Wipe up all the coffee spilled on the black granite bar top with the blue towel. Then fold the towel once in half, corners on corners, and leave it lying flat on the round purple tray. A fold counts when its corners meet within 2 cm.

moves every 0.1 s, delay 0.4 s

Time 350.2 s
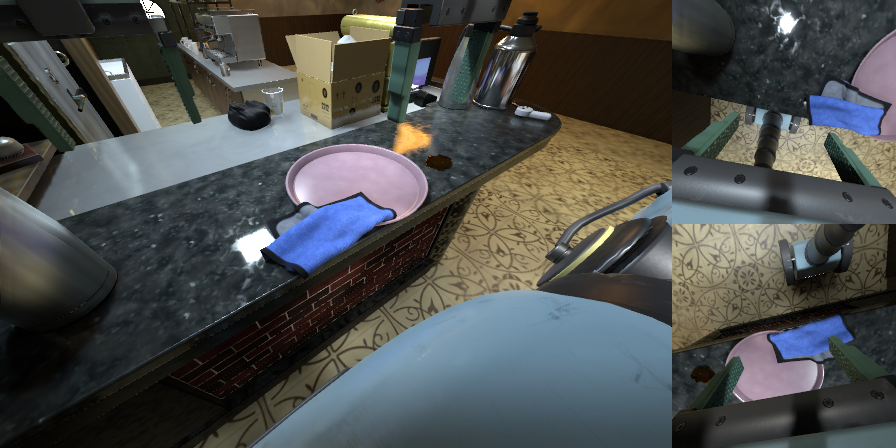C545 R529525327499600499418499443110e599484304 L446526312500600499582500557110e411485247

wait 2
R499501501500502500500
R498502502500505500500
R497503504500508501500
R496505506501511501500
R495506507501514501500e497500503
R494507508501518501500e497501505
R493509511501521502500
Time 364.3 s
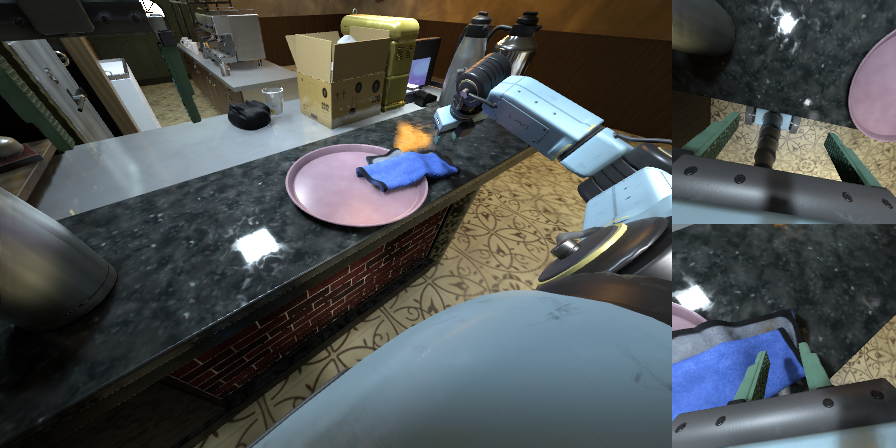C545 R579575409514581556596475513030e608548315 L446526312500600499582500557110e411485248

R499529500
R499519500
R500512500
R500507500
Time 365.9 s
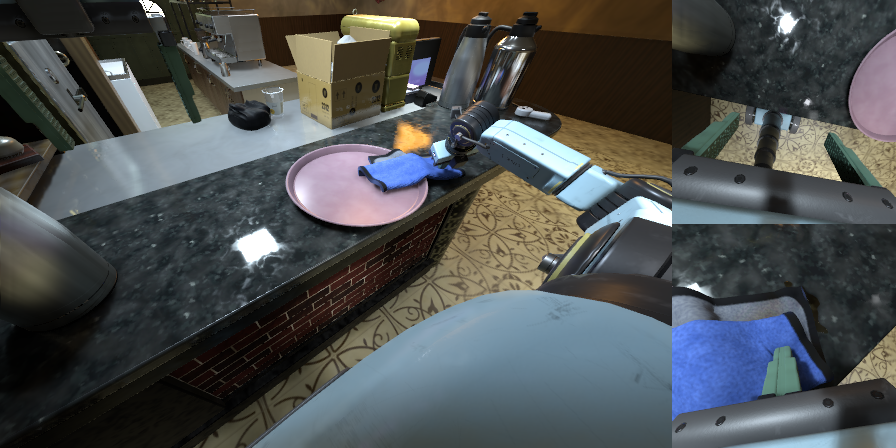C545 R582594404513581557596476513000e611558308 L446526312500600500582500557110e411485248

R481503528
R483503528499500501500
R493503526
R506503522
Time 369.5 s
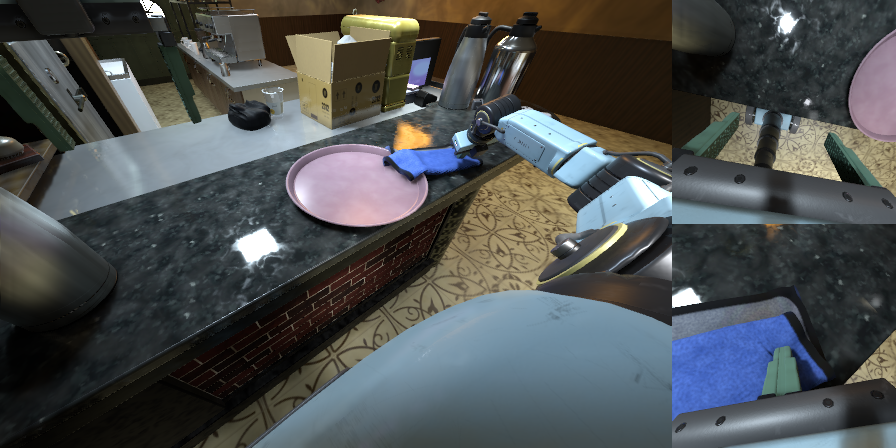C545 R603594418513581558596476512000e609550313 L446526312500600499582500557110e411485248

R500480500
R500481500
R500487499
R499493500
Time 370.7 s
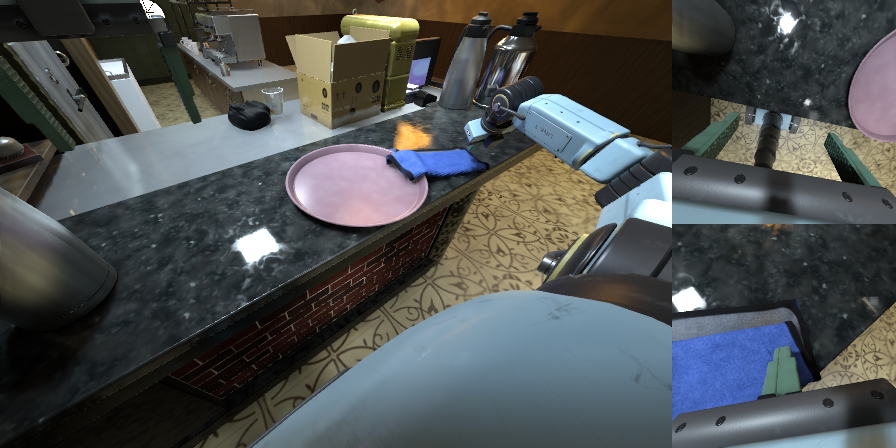C545 R603585415513581557596476513000e612547311 L446526312500600499582500557110e411485248

R467512494503500499500
R480513497
R492514499501500500500
R499512499
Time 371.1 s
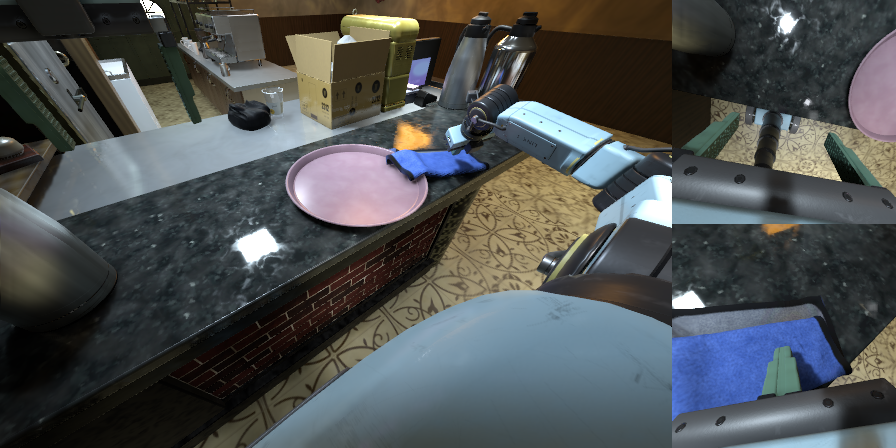C545 R588588412515578561596473511000e611548311 L446526312500600499582500557110e411485248

R500509499
R500505500
hold
hold
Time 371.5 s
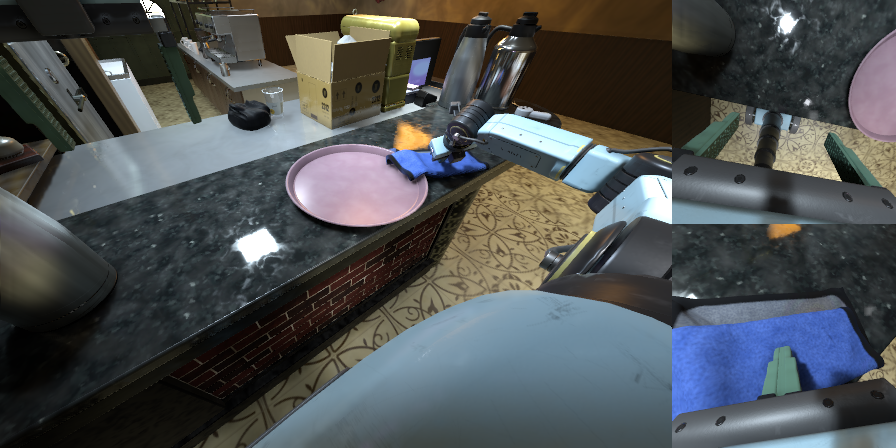C545 R582593411515576563596472510000e611549312 L446526312500600499582500557110e411485248

R503503492
R506504484
R509504478
R509503480
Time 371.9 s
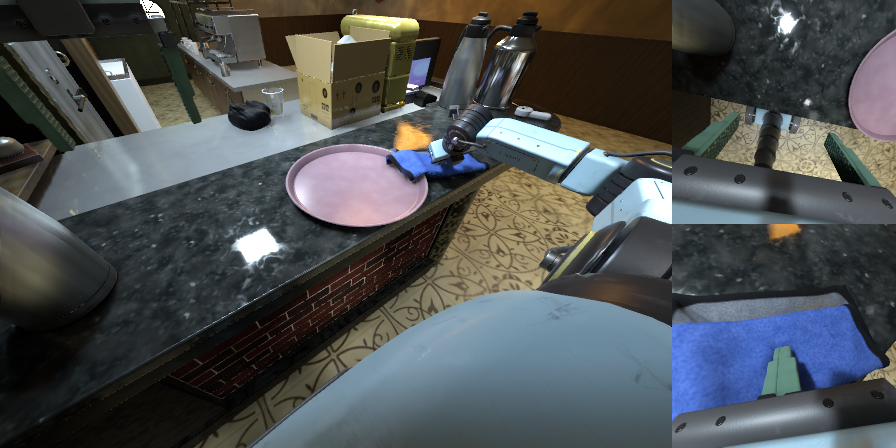C545 R582594412515576563596472510000e611549312 L446526312500600500582500557110e411485248

R500503497499500500500
R489503514
R486502520
R490501519e490483519
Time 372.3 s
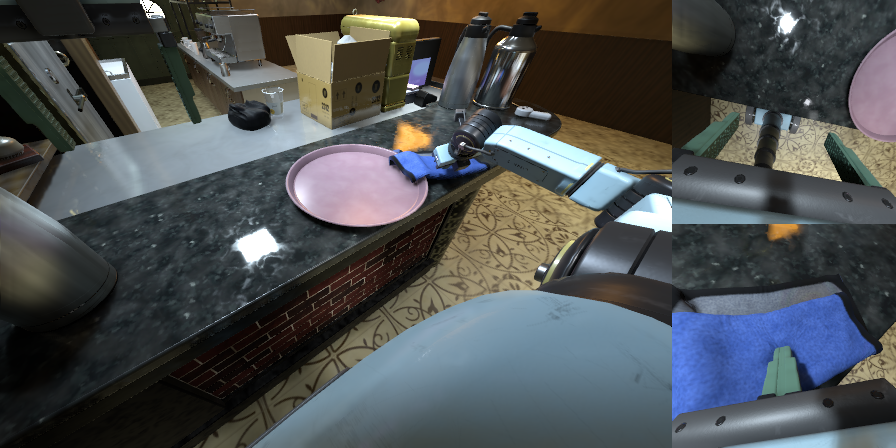C545 R585595405515576563596473510000e613554307 L446526312500600499582500557110e411485248

R492501517e487504515
R489502520
R484503525500501500500
R482502528
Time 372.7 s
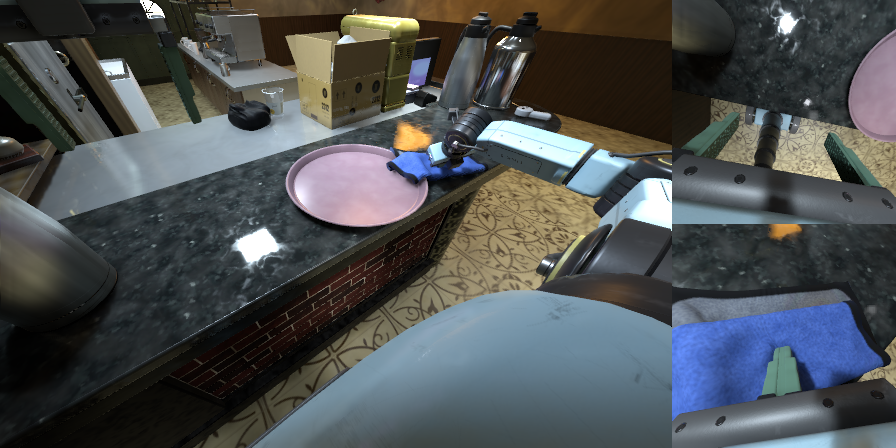C545 R581595411515576563595472511000e611548312 L446526312500600500582500557110e411485248

R483502528
R495503525
R511502520
R521502507
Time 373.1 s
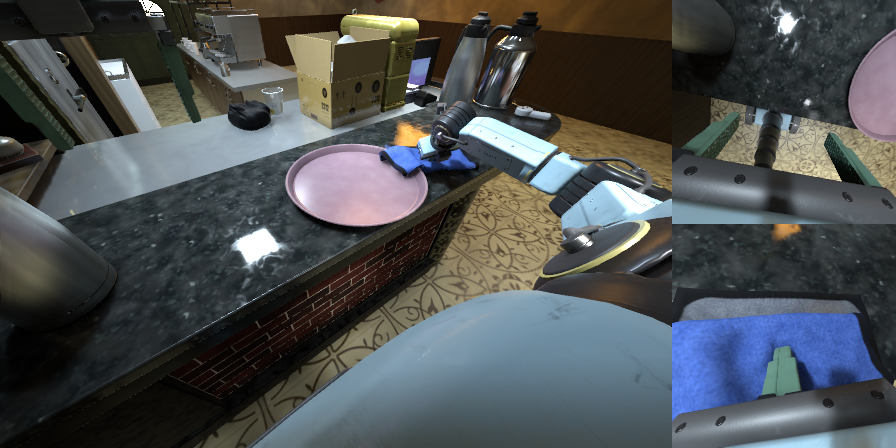C545 R574594421516576563596472510000e600558320 L446526312500600500582500557110e411485248

R523502492
R523502480
R521502474e532482478
R518502474499499500500e529479479
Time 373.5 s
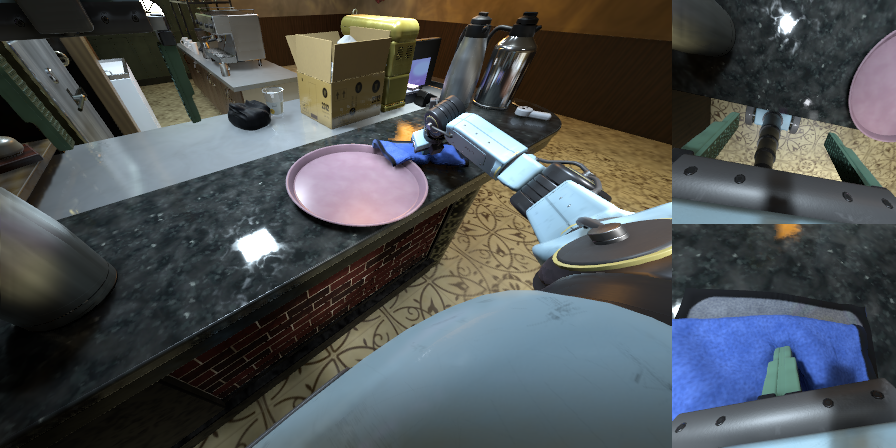C545 R576594428516576563596472510000e594559324 L446526312500600500582500557110e411485247

R515502477e524481481
R513502478e518495481
R514502476e515507478
R519503476e513516475
